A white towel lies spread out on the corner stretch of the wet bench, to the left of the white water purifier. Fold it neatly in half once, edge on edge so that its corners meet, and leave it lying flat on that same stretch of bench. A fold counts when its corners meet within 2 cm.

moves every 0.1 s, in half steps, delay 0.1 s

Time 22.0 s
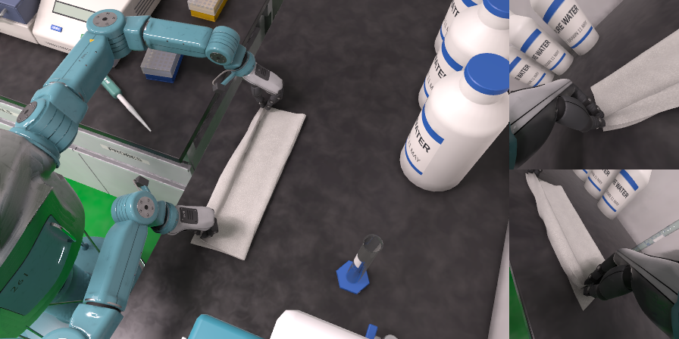C562 R460753348500600500599500511000t515537626i522550625m505548626e416700274 L500753436500600500401500514000t515465626i522452625m505453626e406706457

hold
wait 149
Rt501517494i498493497m499497497 Lt501482494i498507497m499501498
Rt501503498i499505500m499508500 Lt501495497i500492501m499490499
Rt500490499i499516501m499521502 Lt500508498i500483501m499482500
Rt501486499i500517500m500516500 Lt501511499i500480501m500478502
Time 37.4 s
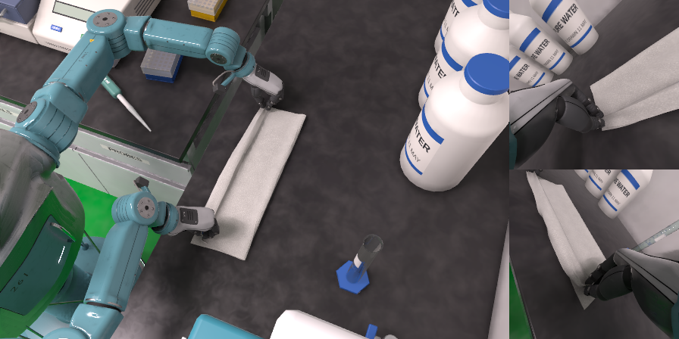C562 R460753348500600500599500511000t515539625i521554626m504553626e416701274 L500753436500600500401500513000t514464625i521449626m504448625e406706457

Rt500486500i500514500m500512499 Lt500513500i500483499m500487500
Rt500493500i500506499 Lt500506500i500491499m500494499
Ri500502500 Li500497499
Lm500499500
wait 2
R500484500 L500486500
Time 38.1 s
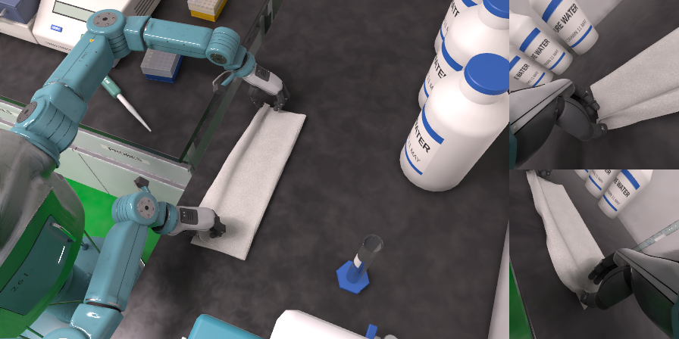C562 R460753348500600500599500511031t515524625i521570626m504569626e416701274 L500753436500600500401500513030t515476624i521430625m504431625e406706457

R500464500 L499464502
R496438492 L502438507
R493416485 L507416515
R489408472e496430471 L514406526
R483410464e490412464 L517410536
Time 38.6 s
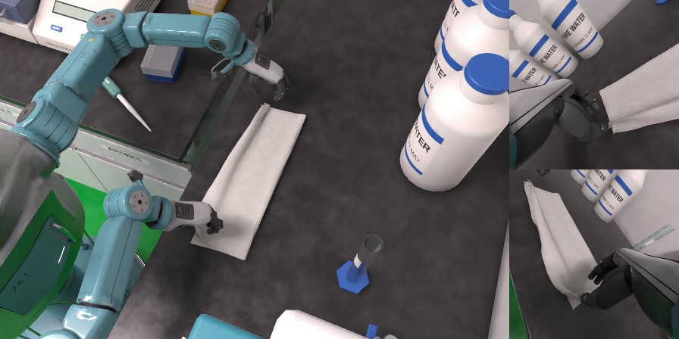C562 R460740346500600500599500511031t515524625i521569626m504569626e416694272 L500741438500600500401500513030t515476624i521430625m504431625e407706457

R481426459e483410460 L517428540
R483446460e480428461 L518446539
R489468472e486460474 L513468528500500500500
hold
R499498497
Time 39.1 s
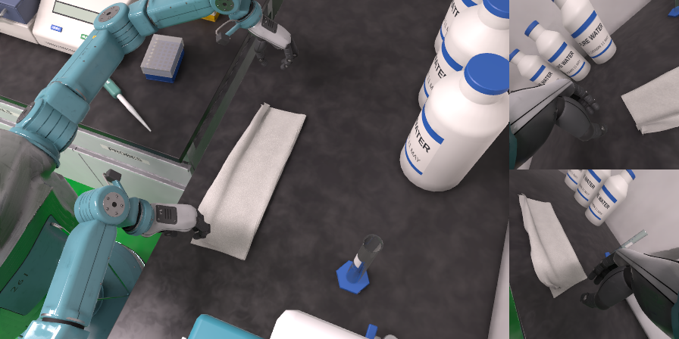C562 R455723337500600500599500511031t515524625i521569626m504570626e413675263 L505723447500600500401500514030t515476624i521430625m504431625e414700455

hold
R500502500
R501516509
R505538521
R508564531
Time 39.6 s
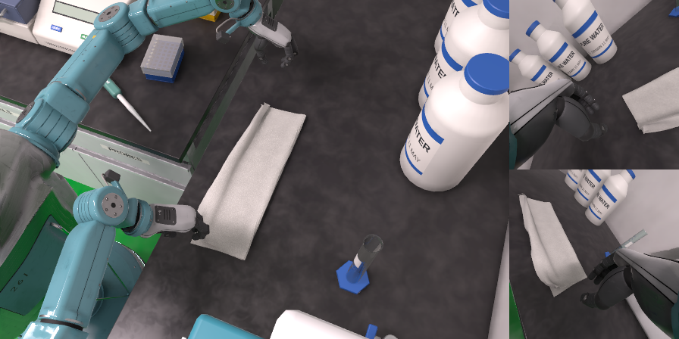C562 R455724337500600500599500511031t515524625i521569626m504570626e413675263 L505723447500600500401500514030t515476624i521430625m504431625e414700455

R509588540e515554540
R509600540e516586538
R508602535e512610532
R504582523e504598523
R502554511e500560513
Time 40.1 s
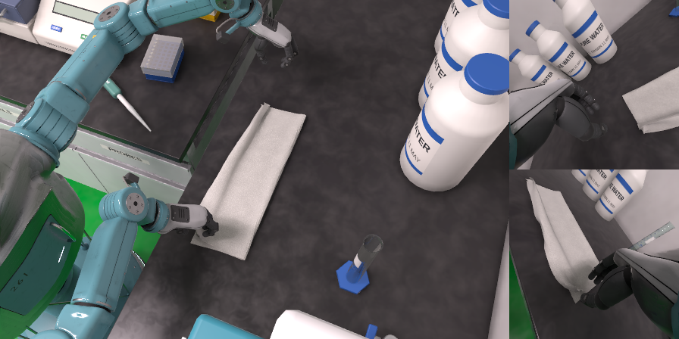C562 R458747347499600500599501511031t515524625i521569626m504570626e416694272 L505723447500600500401500514030t515476624i521430625m504431625e414700455

R500526504e499526504 L500498500
hold
hold
hold
Rt500505500i500495500m500495500
R500500500t500506500i500494500m500494500
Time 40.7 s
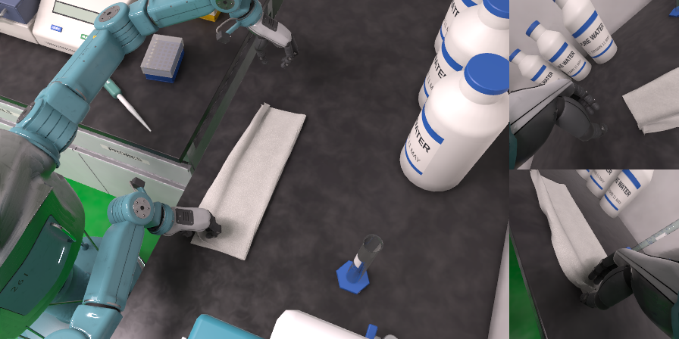C562 R458754348500600500599500511031t515524625i521569626m504570626e416702274 L505723447500600500401500514030t515476624i521430625m504431625e414700455

Rt500506500i500494500m500494500
Rt500505500i500494500m500494500
Rt500504500i500494500m500494500
Rt500505500i500494500m500494500
Rt500505500i500493500m500494500
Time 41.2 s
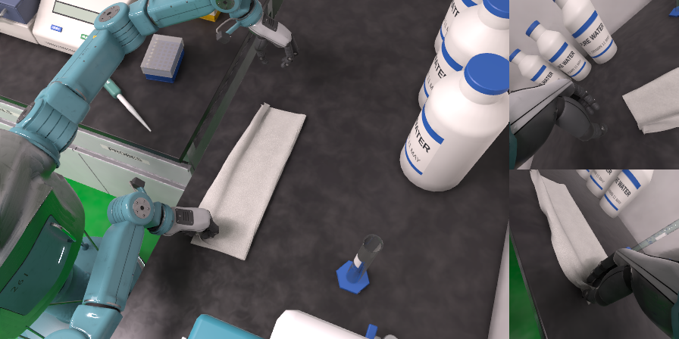C562 R458754348500600500599500511013t515532625i521560626m504560626e416702274 L505723447500600500401500514030t515476624i521430625m504431625e414700455

Rt500505500i500493500m500494500
Rt500505499i500493499m500494499
Rt500505499i500493498m500494499
Rt499505500i500494499m500494500
Rt500502500i500496499m500497500
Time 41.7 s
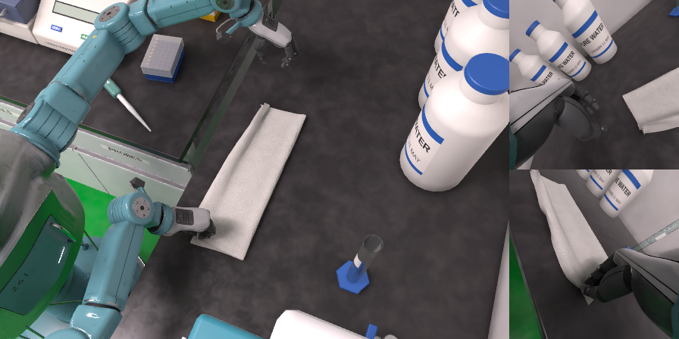C562 R458754348500600500599500511000t516537625i521552626m504552626e416702274 L505723447500600500401500514030t515476624i521430625m504431625e414700455

Rt500509497i499493498m501497498
Rt501517495i498489496m501494497
Rt501521493i498487495m501493497
Rm500493497
R500498500m500493496
R501488498
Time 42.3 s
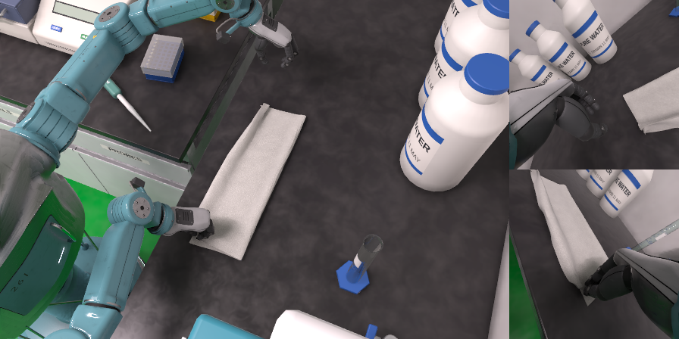C562 R458754348500600500599500511000t515537625i521550625m504549626e416702274 L505723447500600500401500514030t515476624i521430625m504431625e414700455

R501478496
R503472497
R503472497
R503482499
hold
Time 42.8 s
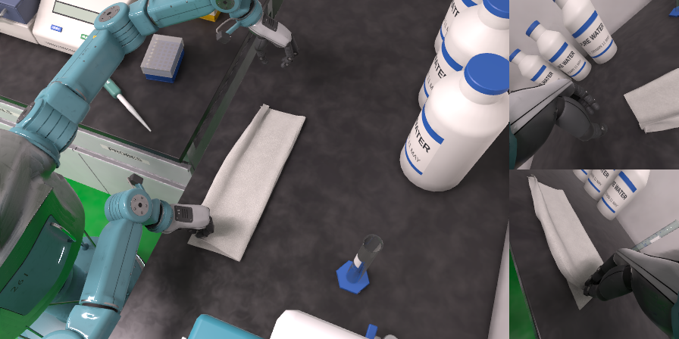C562 R458748348500600500599500511000t515538625i520550625m504548625e416699273 L505723447500600500401500514030t515476624i521430625m504431625e414700455

R500500500
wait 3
R497502497500510500500
R494504493500520500500
R491506490500526500500
R492508488500530500500
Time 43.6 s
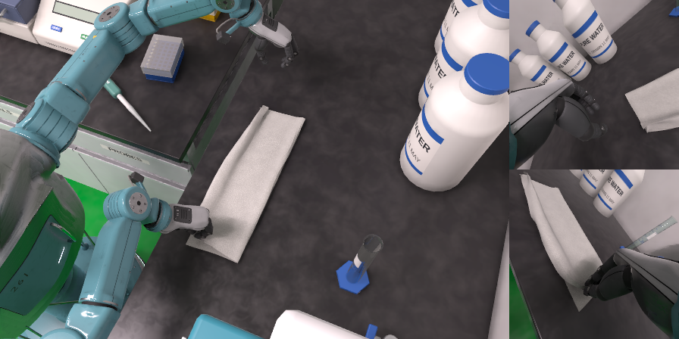C562 R458748347500600500600500504000t515538625i521550625m504547625e416698274 L505723447500600500401500514030t515476624i521430625m504431625e414700455

R491512490500532500500
R491512490500532500500
R493512491498530499500
R494514493498528499500
R495514496500524500500
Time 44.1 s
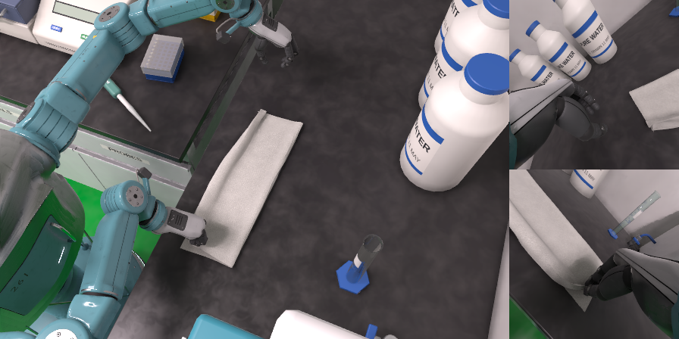C562 R456751344500600500597500475000t515538625i521550625m504547625e416700278 L505723447500600500401500514030t515476624i521430625m504431625e414700455

R497510497499520502500
hold
R500502500500504500500
hold
hold
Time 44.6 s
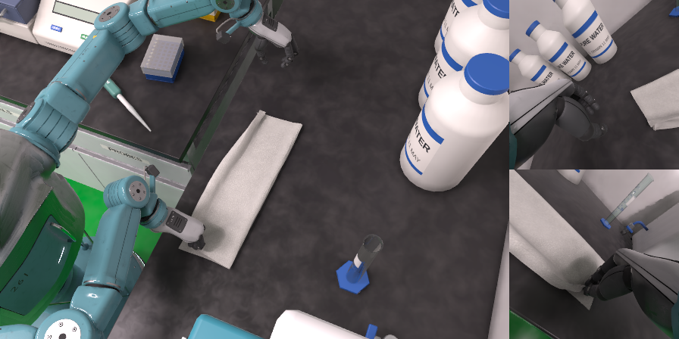C562 R455753343500600500592500461000t515538625i521550625m504547625e416701281 L505723447500600500401500514030t515476624i521430625m504431625e414700455

R497500501500484500500
R495498502499470502500e501504475
R495498502500466504500 L500500500
R493500506502464505500
R493500506500462504500
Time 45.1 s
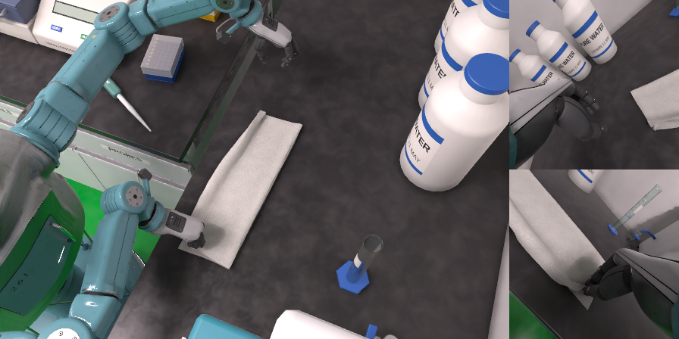C562 R454753344498600500597502478000t515538625i521550625m504547625e416702277 L505723447500600500401500514030t515476624i521430625m504431625e414700455

R494500504500462504500
R494498504501466503500
R497498503501470503500
R497500503501482503500
hold
